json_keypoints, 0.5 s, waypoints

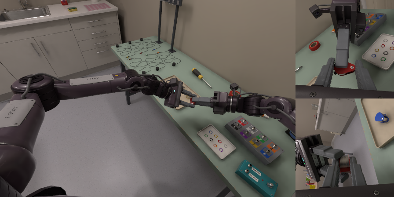R 571 -90 128, 16 94 -31, 29 -34 -90, 18. L 564 -75 135, 17 -90 -40, -90 2 -43, 37. Camera 134 19 571, 66 17 -73, 24 -97 0
{"right": {"points": [551.8, -202.1, 165.2, 565.9, -83.0, 145.5, 576.7, -96.0, 111.5]}, "left": {"points": [543.1, 33.3, 182.2, 538.5, -74.4, 122.5, 589.5, -75.3, 146.8]}}

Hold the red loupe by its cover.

{"right": {"points": [551.8, -201.9, 164.3, 566.9, -84.1, 141.4, 575.8, -94.7, 113.7]}, "left": {"points": [542.0, 33.6, 181.1, 531.6, -74.5, 119.3, 594.3, -75.3, 149.3]}}
